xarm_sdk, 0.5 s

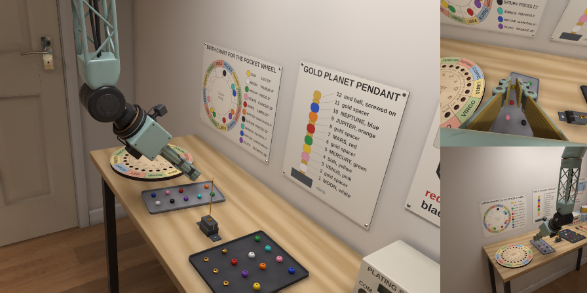R 812 235 66, 71 1 -70, 1 -100 0, 12. Base. Camera 346 -568 564, 52 75 -41, 84 -54 8
arm.set_servo_cartesian([812.4, 234.7, 66.1, -179.9, -45.2, 0.3])
arm.set_gripper_position(59)
base.move(0.0, 0.0, 0.0)

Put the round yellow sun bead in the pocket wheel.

arm.set_servo_cartesian([762.8, 324.8, 76.3, -180.4, -45.1, 7.0])
arm.set_gripper_position(43)
base.move(0.1, 0.0, 0.0)
